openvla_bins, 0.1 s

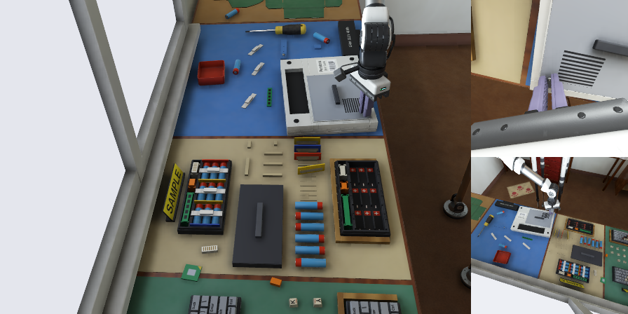R 354 -127 1340, 7 72 69, -40 -61 68, 8. Base. Camera 1679, -8 -72 -69

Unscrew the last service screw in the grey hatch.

129 128 128 125 94 95 0 128 128 128
